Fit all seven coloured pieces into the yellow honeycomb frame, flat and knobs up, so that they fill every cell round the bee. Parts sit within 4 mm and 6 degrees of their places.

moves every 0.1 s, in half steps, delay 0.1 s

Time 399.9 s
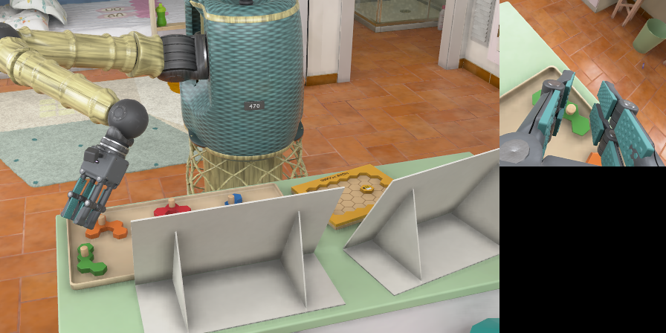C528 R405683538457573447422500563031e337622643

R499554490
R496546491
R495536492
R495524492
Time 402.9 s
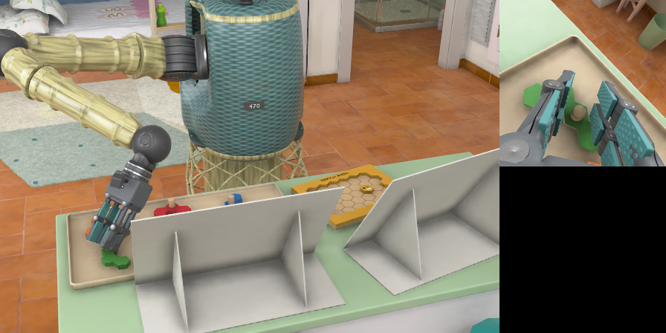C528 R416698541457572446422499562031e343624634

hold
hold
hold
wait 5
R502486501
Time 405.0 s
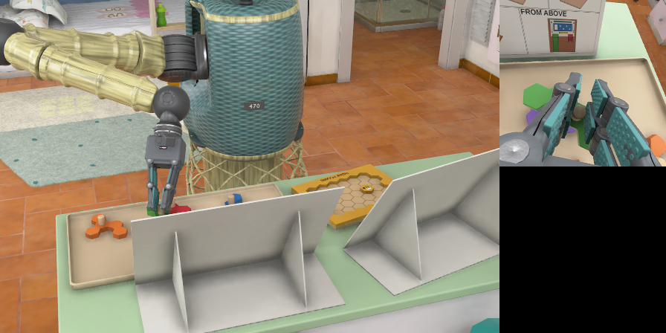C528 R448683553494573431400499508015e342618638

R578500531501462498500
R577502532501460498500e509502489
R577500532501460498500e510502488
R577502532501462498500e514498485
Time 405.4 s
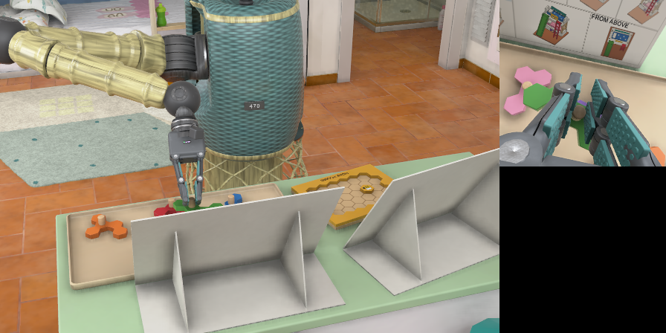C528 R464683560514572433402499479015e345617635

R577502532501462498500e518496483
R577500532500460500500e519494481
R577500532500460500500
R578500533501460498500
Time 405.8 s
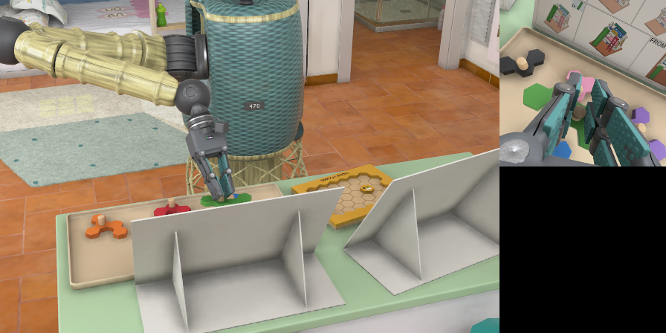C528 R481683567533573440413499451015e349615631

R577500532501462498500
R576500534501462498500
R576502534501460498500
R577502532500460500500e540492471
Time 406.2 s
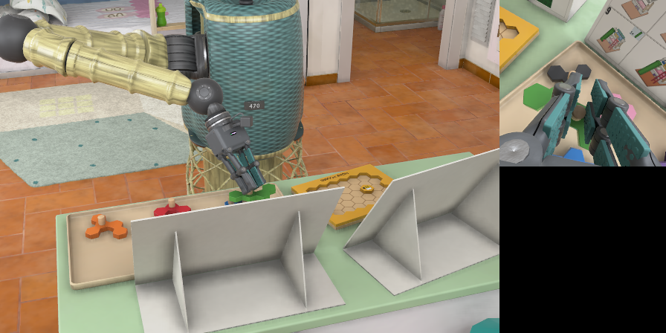C528 R498683575549573452430499428015e356612626

R575500531500462500500e544492469
R575500531501462498500e545490470
R576500534501462498500e549490467
R576502534500462500500e553498465
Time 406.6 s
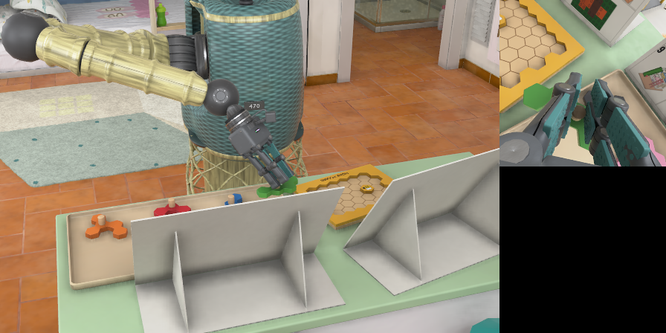C528 R515683582561573468454499411015e365610619

R576502534500460500500
R577500532501462498500
R574498533501462498500
R574500533501462498500
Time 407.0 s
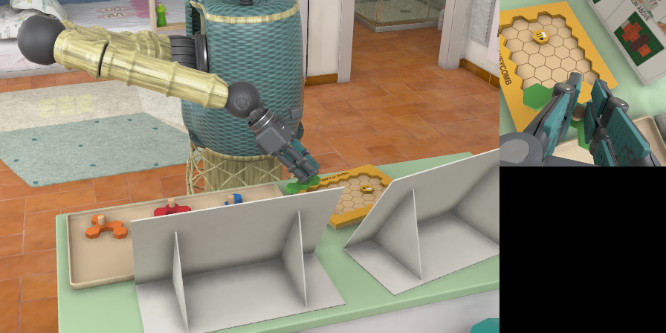C528 R531683590567573487482499402015e378610611

R574502533500462500500
R576502534500462500500
R576500534501462498500
R573500535501462498500
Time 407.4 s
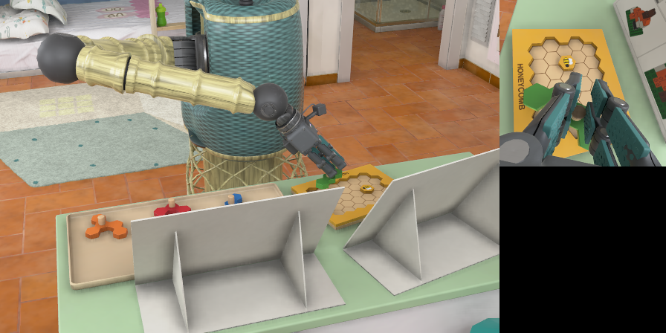C528 R547683597568573507511499401015e391619601

R573502535500462500500
R573504535500462500500
R573508535500462500500
R566512530501464498500
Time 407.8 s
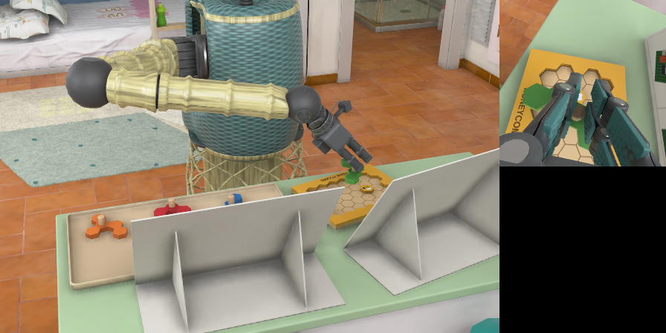C528 R564684605563573527540499408015e408631593

R558514528501470498500
R542518520500478500500
R523524512498486499500
R507522504498492499500
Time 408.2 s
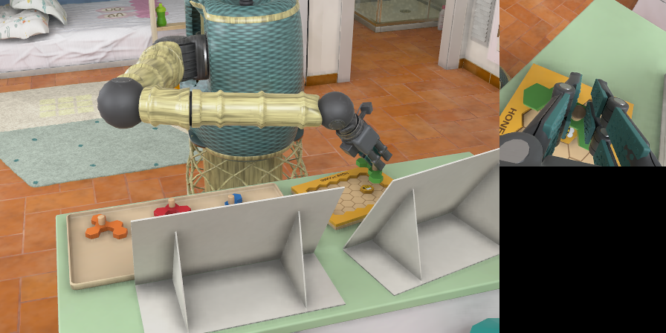C528 R576687610555573541560500420015e425640588

R500510500
hold
hold
R502502501501500498500
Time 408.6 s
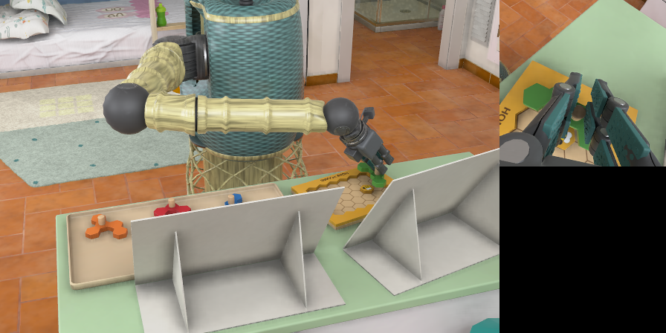C528 R577689611553573543563499422015e427643588

R504506505504498498500
R502510504
R502512501
R500514500
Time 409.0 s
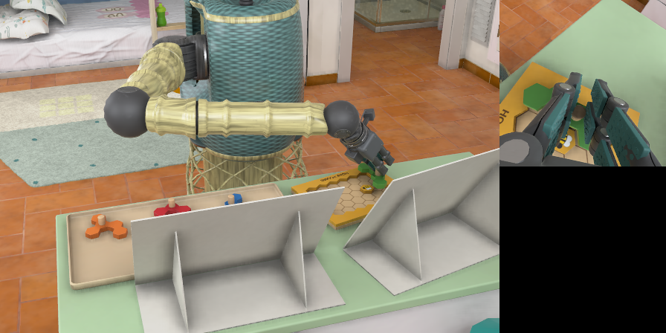C528 R577691611554572544564500423015e427645587

R500516500
R500516500
R500516500
R500514500
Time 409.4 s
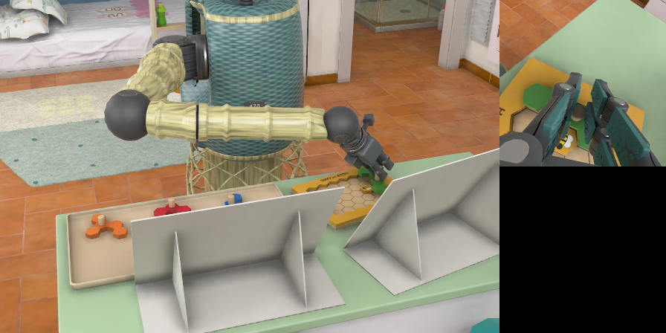C528 R577694611554572544564500423015e427647587

R499510502
R501506503
hold
R500500500
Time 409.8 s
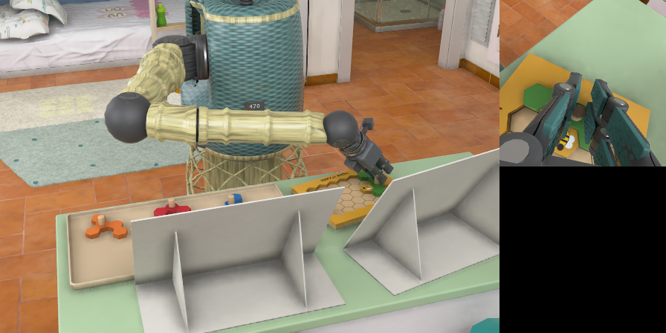C528 R577697611554572544564500423015e427648587

hold
R500500500500500500516
hold
hold
hold
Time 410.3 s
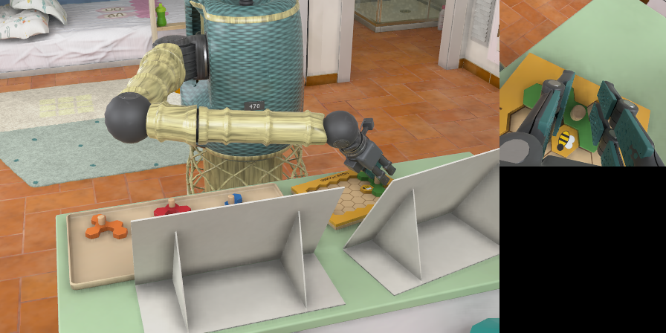C528 R577697611554572544564500423032e427648587

hold
hold
R500496500
R498478499
R492460495500502500500
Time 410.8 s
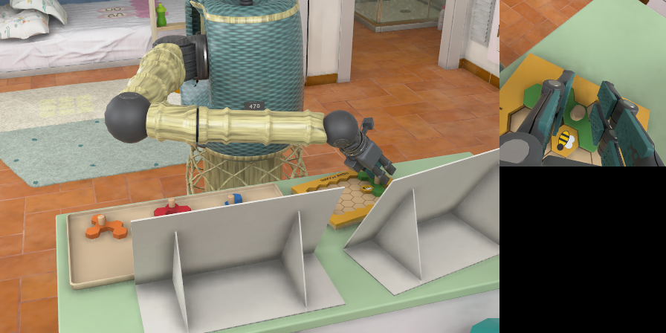C528 R577696611554572544564500423032e427648587

R467454484500516500500
R443458473500530500500e420442518
R425468464500534500500
R420482461500536500500
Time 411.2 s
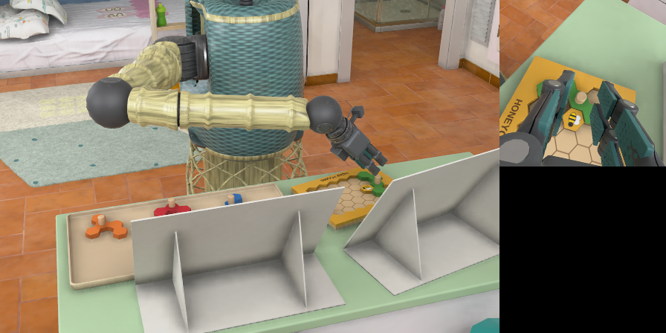C528 R568686607560572535551500414031e417640589

R419492460499538502500
R418494462499536502500
R419496463499536502500
R419500460500536500500
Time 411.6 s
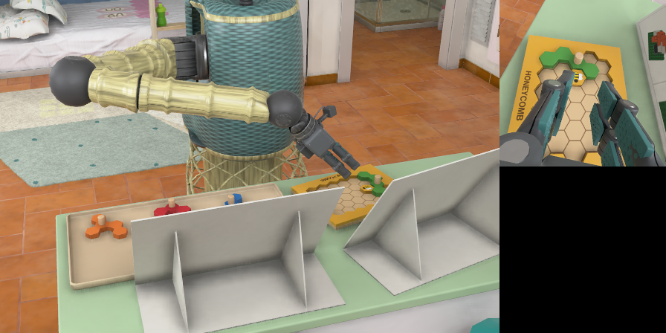C528 R550685598567572517525499403031e396629597

R419500460500536500500
R418500462501536503500
R418498462501536503500
R418498462499538502500
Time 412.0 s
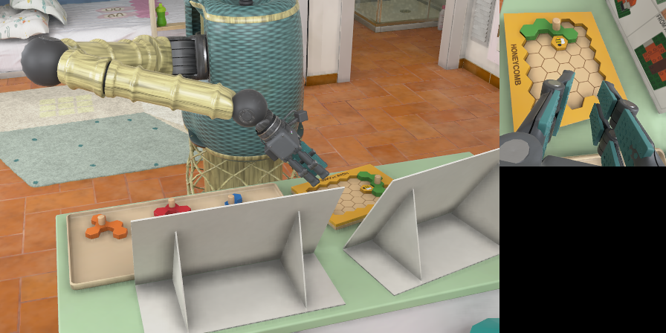C528 R532685590569572498497500400031e378621607

R418500462499538502500
R418500462501536503500
R419500460501536503500e446492544
R419498460501538503500e447500542
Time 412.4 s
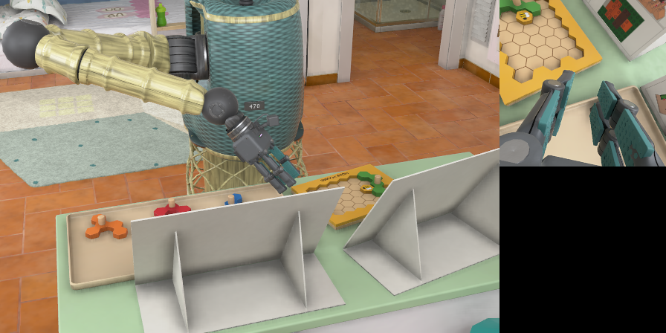C528 R514685581565572479469500405031e364614618

R418500462501538503500
R418500462499538502500
R419500460499538502500
R419500460501536503500
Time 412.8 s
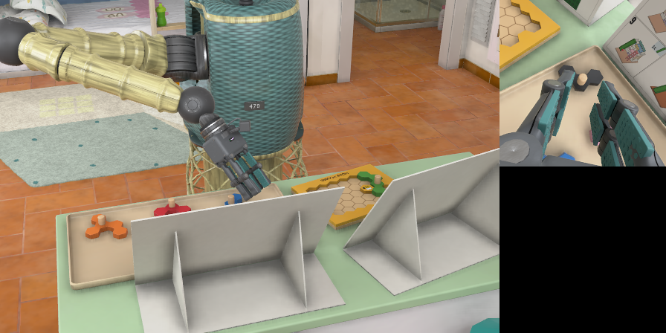C528 R495685572556573461443500418031e353615628

R418500462501536503500
R416500461501538503500e463520531
R416500461501538503500
R417502459501538503500
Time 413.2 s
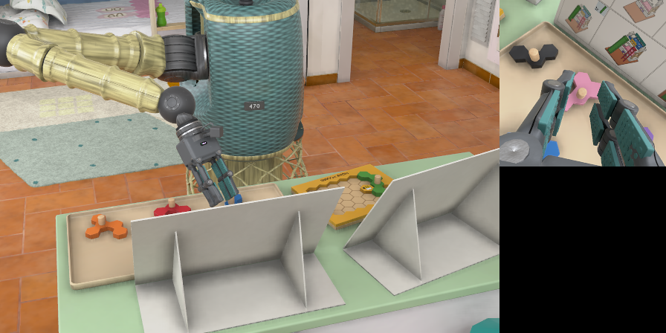C528 R477685564543573447422500437031e343618636

R422504462499536502500
R427508465499534502500
R436512471501530503500
R447516476501526503500
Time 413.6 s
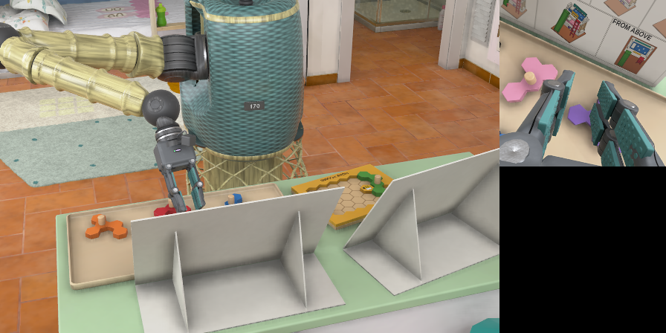C528 R459686555528573438409500459031e338622642

R466520483501520503500
R480522490502514501500
R492514495500508500500
R498504499
